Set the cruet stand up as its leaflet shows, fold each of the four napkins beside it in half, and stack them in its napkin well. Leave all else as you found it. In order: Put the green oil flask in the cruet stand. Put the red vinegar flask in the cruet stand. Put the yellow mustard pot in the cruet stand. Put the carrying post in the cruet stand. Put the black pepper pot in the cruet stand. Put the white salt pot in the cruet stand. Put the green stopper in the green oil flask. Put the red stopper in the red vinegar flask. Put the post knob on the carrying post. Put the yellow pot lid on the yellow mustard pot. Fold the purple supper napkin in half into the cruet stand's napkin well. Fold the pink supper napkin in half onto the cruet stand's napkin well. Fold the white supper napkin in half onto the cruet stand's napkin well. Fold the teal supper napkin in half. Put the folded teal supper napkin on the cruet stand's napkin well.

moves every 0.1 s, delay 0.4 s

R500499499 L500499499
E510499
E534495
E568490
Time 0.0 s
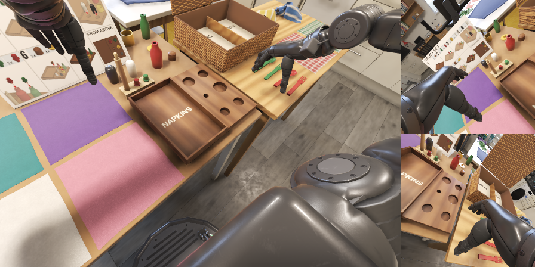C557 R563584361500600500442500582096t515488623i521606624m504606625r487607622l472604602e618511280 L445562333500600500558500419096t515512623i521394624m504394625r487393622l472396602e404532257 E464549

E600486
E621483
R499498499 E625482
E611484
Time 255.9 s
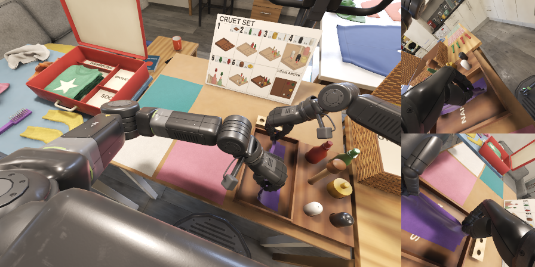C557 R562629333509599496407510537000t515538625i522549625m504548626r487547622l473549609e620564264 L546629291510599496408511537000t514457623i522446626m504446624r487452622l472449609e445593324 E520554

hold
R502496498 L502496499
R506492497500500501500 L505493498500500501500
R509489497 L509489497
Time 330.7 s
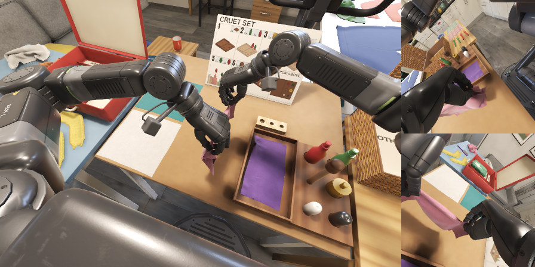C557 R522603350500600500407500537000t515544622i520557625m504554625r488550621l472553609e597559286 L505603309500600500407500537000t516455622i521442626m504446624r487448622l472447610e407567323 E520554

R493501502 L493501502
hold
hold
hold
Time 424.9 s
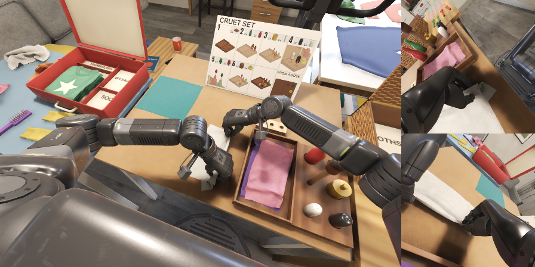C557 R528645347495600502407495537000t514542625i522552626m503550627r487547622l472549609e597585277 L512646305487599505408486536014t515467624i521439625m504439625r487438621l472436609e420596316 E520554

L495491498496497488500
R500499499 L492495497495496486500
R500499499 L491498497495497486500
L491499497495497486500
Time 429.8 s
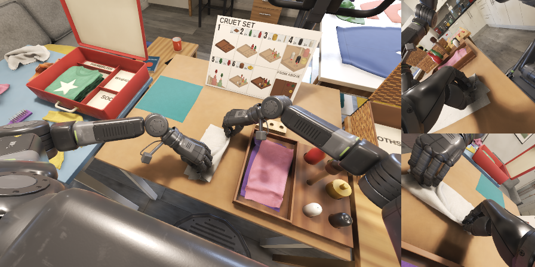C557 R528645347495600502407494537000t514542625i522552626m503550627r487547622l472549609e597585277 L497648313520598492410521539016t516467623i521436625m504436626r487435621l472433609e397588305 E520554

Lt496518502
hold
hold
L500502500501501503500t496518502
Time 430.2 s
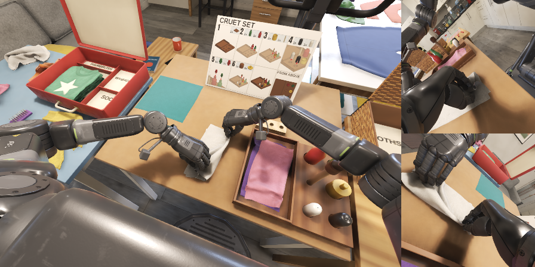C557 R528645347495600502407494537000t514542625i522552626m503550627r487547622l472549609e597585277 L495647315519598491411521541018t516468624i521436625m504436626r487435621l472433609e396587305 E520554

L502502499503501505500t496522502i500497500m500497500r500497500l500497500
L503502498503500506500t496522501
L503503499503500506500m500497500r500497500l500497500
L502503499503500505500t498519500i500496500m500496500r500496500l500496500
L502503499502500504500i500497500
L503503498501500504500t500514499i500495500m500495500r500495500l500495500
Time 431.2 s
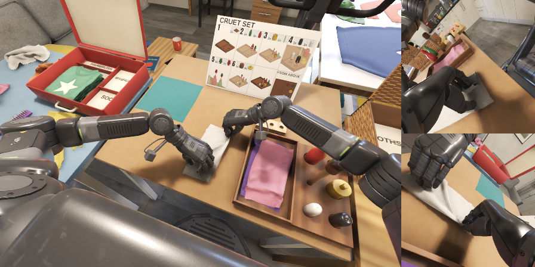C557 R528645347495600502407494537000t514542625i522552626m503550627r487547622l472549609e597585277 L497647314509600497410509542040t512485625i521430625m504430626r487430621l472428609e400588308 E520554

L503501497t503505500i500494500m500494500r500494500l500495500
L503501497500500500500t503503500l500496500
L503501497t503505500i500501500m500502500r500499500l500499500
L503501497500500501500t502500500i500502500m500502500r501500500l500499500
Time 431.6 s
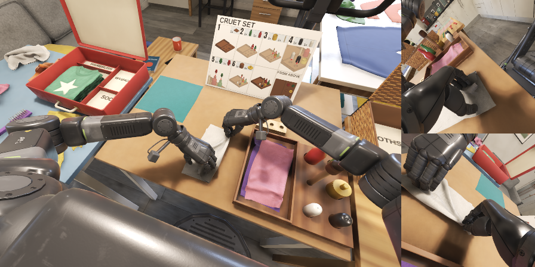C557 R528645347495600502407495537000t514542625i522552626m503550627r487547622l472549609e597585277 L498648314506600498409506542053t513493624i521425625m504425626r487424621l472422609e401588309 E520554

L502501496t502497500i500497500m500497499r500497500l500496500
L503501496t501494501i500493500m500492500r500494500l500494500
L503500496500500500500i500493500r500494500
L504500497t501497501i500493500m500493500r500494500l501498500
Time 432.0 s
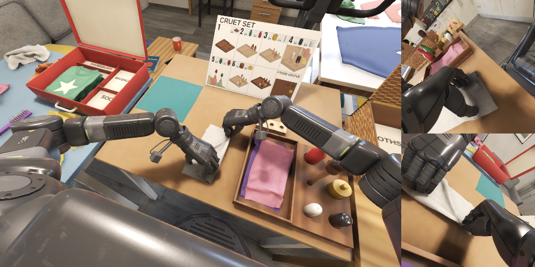C557 R528645347495600502407495537000t514542625i522552626m503550627r487547622l472549609e597585277 L499648313505600498410505542063t514498624i521420625m504420626r487419621l472417609e403589309 E520554

L504501497r500496500l501499500
L504501497t502500500i500495500m500495500r500495500l501497499
L504501496500500500500t501499500l500497499
Ll500497499
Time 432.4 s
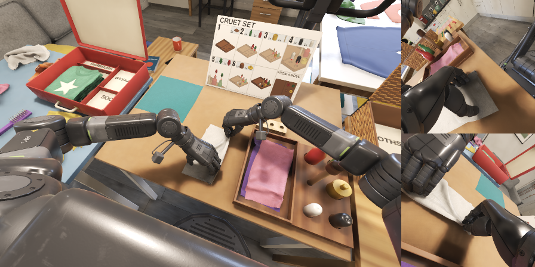C557 R528645347495600502407495537000t514542625i522552626m503550627r487547622l472549609e597585277 L500648312504600498409504542066t514497624i521416625m504415625r487415621l472412609e404590310 E520554

hold
L501500498t502497501
Ll500499500
hold
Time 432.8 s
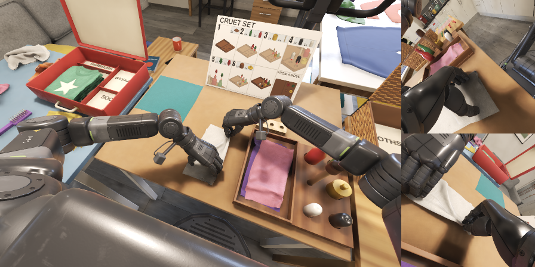C557 R528645347495600502407495537000t514542625i522552626m503550627r487547622l472549609e597585277 L502648312503600499409503542074t515499624i521410625m504410625r487409622l473409608e405590310 E520554

Lt502496500
Lt501498500i500501500r500502500l500501501
L500499498t501494500i500503500m500502499r500506500l500506501
L500497498t500488500i500507500m501504499r500507500
L501494499t501481500i500510500m501506500l500505501
L501492499t501481499i500512500m500508500r500505500l500504500
L501491499t500505500i500498500m500501501r500498500l500500501
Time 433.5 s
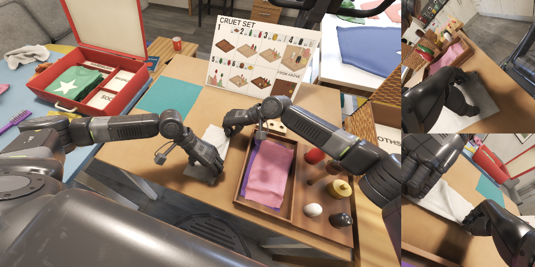C557 R528645347495600502407495537000t514542625i522552626m503550627r487547622l472549609e597585277 L502648312503600499409503542074t515499624i521410625m504409625r487409621l473408608e405590310 E520554

L501492498t499509500i500497500m500501500r500500501l500499500
L503493497t499510500r500499500l500499500
L505494496t499500500i500502500m500503500r500503500l500501500
L507496496t500496500i500502500m500501500r500503500l500503500
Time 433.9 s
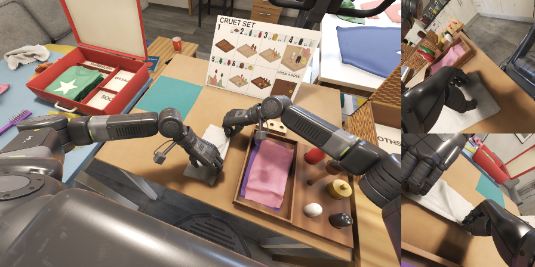C557 R528645347495600502407495537000t514542625i522552626m503550627r487547622l472549609e597585277 L502646311504600498409504542046t516479624i521421625m504416625r488417622l473415609e405590311 E520554

L507497495t500490500i500505500m500502500r500505500l500506500
L508498494t500497500m500504500l500503500
L508499494t500497500i500502500m500502500r500506500l499505500
L508499494t500492499i500506500m500505500
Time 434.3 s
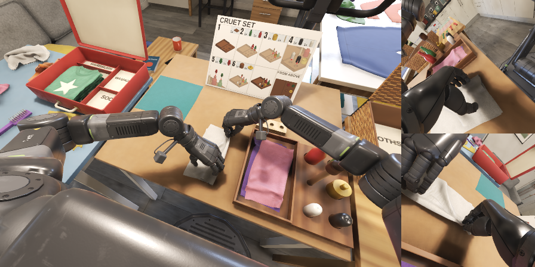C557 R528645347495600502407495537000t514542625i522552626m503550627r487547622l472549609e597585277 L503643311504600498409504542057t515489625i521417626m504417625r488416622l473414609e405589311 E520554

L508499494500499500500t500496500i500505500r500504500
L509499494t500497500i500505500m500505500r500504500l500503500
L509499494t500498500i500505500m500505500r500506500l500503500
L508499494m500505500l500503500
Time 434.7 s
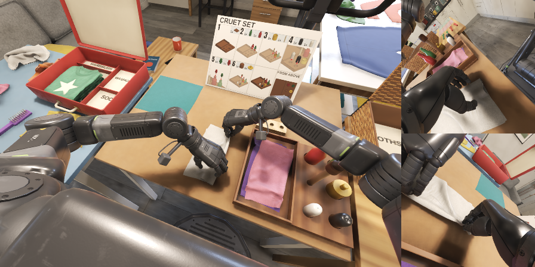C557 R528645347495600502407495537000t514542625i522552626m503550627r487547622l472549609e597585277 L506643309504600498409504542048t515483625i521421626m504420625r488422622l472420610e408591312 E520554

L508498494t500496500i500506500m500505500r500505500l500504500
L507499495t500497500m500505500
L506500496t500497500i500506500m500505500r500505500l500504500
L504501497t500496500m500505500l500505500
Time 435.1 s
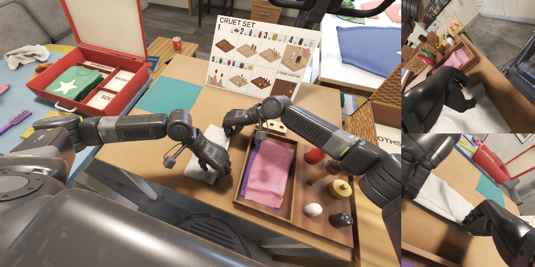C557 R528645347495600502407495537000t514542625i522552626m503550627r487547622l472549609e597585277 L510643307504600498409504541036t515478624i521428626m504426625r488428622l472424610e410593313 E520554

L502502498t500496500m500504500l500505500
Lt500496499i500503499m500501500l500504500
Lt501490497i500506498m500503499
Lt500499500i500501500m500501500
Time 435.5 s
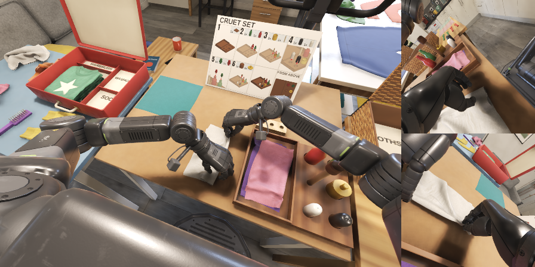C557 R528645347495600502407495537000t514542625i522552626m503550627r487547622l472549609e597585277 L512643305504600498409504541026t515474624i521434626m504432625r488433622l472428610e413594313 E520554

Lt500495499i500502499m500502499
Lt500495499i500502500m500502500
L500501499t500497499i500501500m500501500r500499500
L500502499500501501500t500504501i500496501m500498501r500498500l500498500
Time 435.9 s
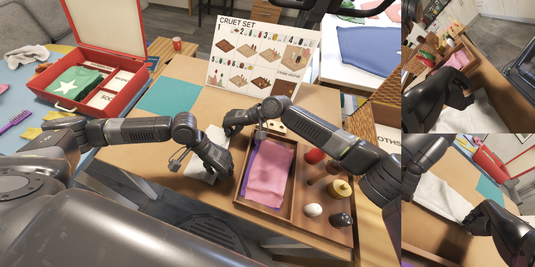C557 R528645347495600502407495537000t514542625i522552626m503550627r487547622l472549609e597585277 L513644305504600498409504541015t516467623i521440624m504435625r488435622l472433610e413595313 E520554

L500504498t499510502i500492501m500496501r500497500
L500505498501501501500l500498500
L500506498501502501500
L500505498
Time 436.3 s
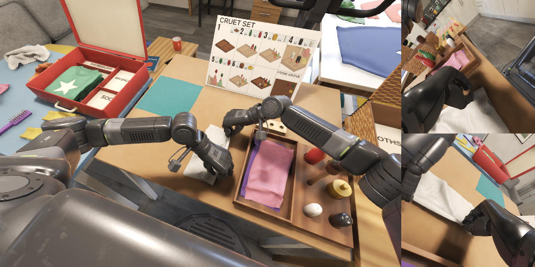C557 R528645347495600502407495537000t514542625i522552626m503550627r487547622l472549609e597585277 L513644305504600498409504541010t516464622i521440625m504437625r488435622l472433610e413595313 E520554

L501504498
L501503498500501500500t500501500
hold
hold
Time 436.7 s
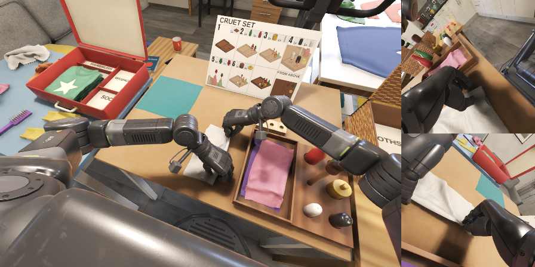C557 R528645347495600502407495537000t514542625i522552626m503550627r487547622l472549609e597585277 L512647305502600499410502544025t515473624i521433625m504433626r488432622l472431610e414595313 E520554

hold
L500499500500500499500
L499500500500500498500t500498501i500502500m500501500r500502500l500501500
L497500501t501496499m500502499r500507500l500506500
L495500501t500499500i500502500m500503500r500503500l500503500
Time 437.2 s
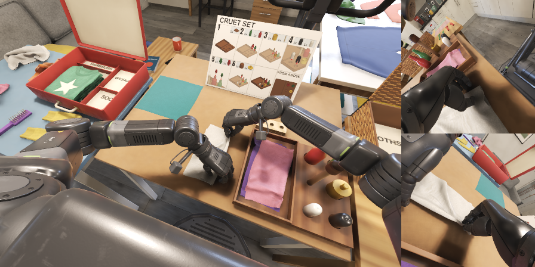C557 R528645347495600502407495537000t514542625i522552626m503550627r487547622l472549609e597585277 L513648305502600499411502545026t515473624i521433625m504433626r488432622l472431610e415596313 E520554

L495500502499500499500t500498500m500501500r500505500l501505500
L495499501t501494499i500504499m500502500r500503500
L495499501499500498500t500498501i500504500m500503500r500502500l500501500
L496499500498500496500t500498499i500503499m500502499r500503500l500503500
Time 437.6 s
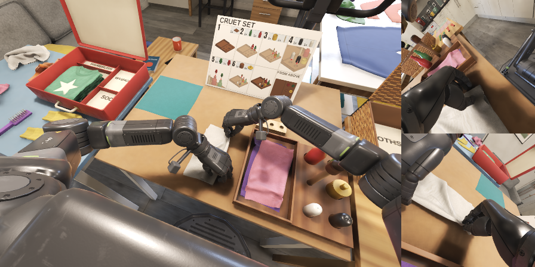C557 R528645347495600502407495537000t514542625i522552626m503550627r487547622l472549609e597585277 L512648305504600499411504545021t515471624i521434625m504435625r488436622l472434610e414596313 E520554

L497499501497500495500t500492498i500506499m500504499r500503500l500504500
L497499501497500495500t501483494i500510497m500506498r500504500l500505499
L499498500498500496500
Lm500504499r500502500
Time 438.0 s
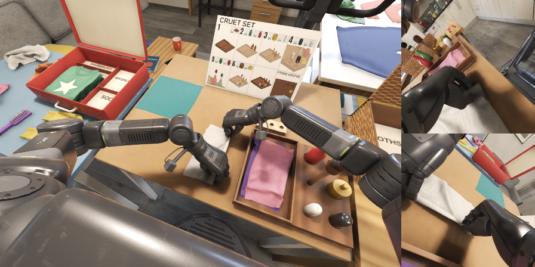C557 R528645347495600502407495537000t514542625i522552626m503550627r487547622l472549609e597585277 L510648306506600497411507545014t516466624i521438625m504437625r488439622l473437610e411595312 E520554

Lt501492497i499506498m500503499r500502500l500501500
Ll500501500
Lr500502500l500502500
L500499499t501494498i500506498m500502500
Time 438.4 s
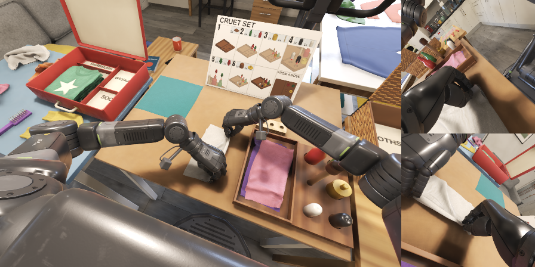C557 R528645347495600502407495537000t514542625i522552626m503550627r487547622l472549609e597585277 L509648306512599493411514544000t515457621i521443624m504443624r488443622l473442609e408594310 E520554

hold
Lt502492497i500508498m500503500r500501500
Lt502491497m500503499l500501500
R500497499 L500497499501499501500m500503499r500502500
R499495499500500499500 L500494499502499502500t502490496i499509497m500504499l500502500
R498492500 L500491499502500504500t502489496
R497490500500500498500 L500488499502499505500r500501499
R497489500500500498500 L501486499503499505500i499510497
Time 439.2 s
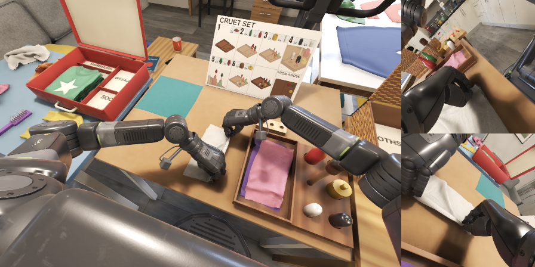C557 R528645347495600502407495537000t514542625i522552626m503550627r487547622l472549609e597585277 L509648306512599493411514544000t515456621i521443625m504444624r488446622l472444609e408594310 E520554

R497489500499500498500 L501486498503499505500m500504498r500501500l500501500
R497489500499500498500 L500487499503499506500t502488495r500501500e506493510
R497489500 L500487499502499506500i499511496l500501500
R498491500500500499500 L501489499502499504500m500504498r500501500
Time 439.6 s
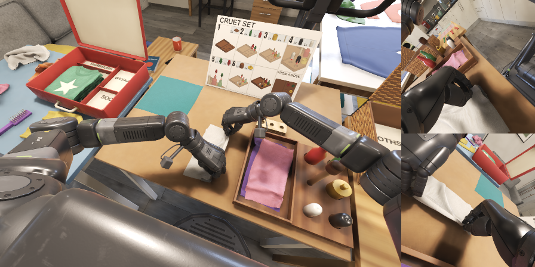C557 R527642347497600501407497537000t514542625i522552626m503550627r487547622l472549609e597584278 L509644307507600496410508543000t515456622i521443625m504445625r488448622l472446609e409593311 E520554

R498493500 L501492499502499503500
R499496499 L500496499
hold
Ll500501500
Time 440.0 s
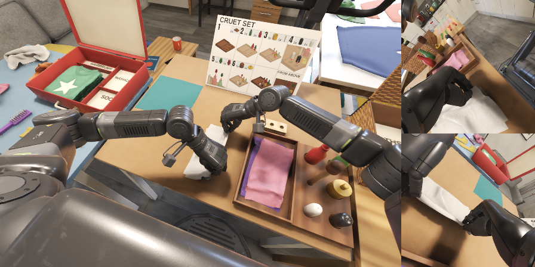C557 R526638348499600500407499537000t514542625i522552626m503550627r487547622l472549609e597581280 L508639307499600500409499542000t514456622i520444625m504446624r488449621l472447609e411590315 E520554

hold
L500498499
R499495500e500494503 L499495499
R498491501 L498491500500499499500
R495487502 L497487501499498499500
R494485501 L496484501499497499500
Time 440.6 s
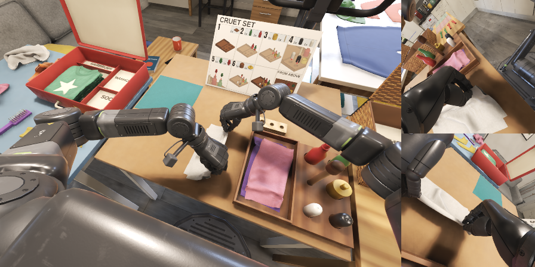C557 R526637348500600500407500537000t514542625i522552626m503550627r487547622l472549609e596580280 L508637307497600501409497541000t514456622i520444625m503446624r488449622l472448609e412590316 E520554

R493481502 L494481502500497498500
R492480503 L493480502500498498500
R491480504 L492479503499498499500
R490480504 L491480503
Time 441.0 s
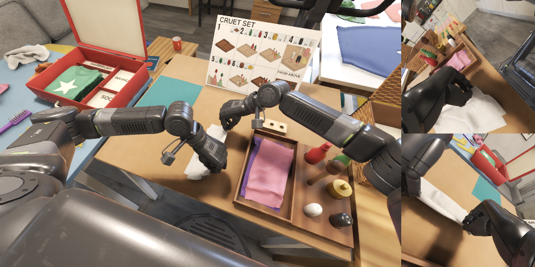C557 R525634348500600500407500537000t514542625i522552626m503550627r487547622l472549609e596578282 L507634307498600501408498540000t514456622i520444625m503446624r488449622l472448609e411588316 E520554

R490481504 L490481504
R489482504 L489482504
R488482504 L488482504
R488483504 L488483504
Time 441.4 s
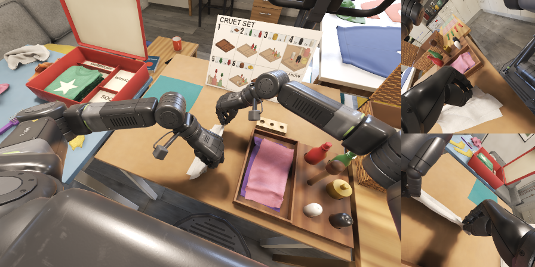C557 R521626350500600501407500537000t514542625i522552626m503550627r487547622l472549609e594574284 L505627308500600500407500537000t514456622i520444625m503446624r488449622l472448609e407584316 E520554

R488485504 L488485504
R489487504500500500500 L489487504
R491489503 L491490503
R494491502 L493492502
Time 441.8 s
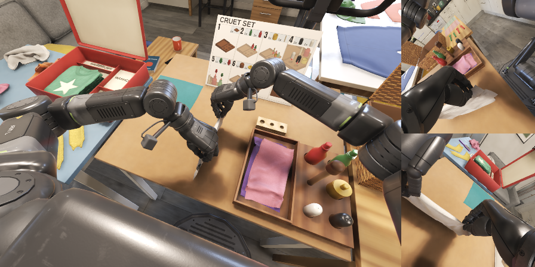C557 R517619352500600500407500537000t514542625i522552626m503550627r487547622l472549609e591571287 L500619310500600500407500536000t514456622i520444625m503446624r488449622l472448609e402579315 E520554

R496495501 L497495501
hold
R501499499
hold
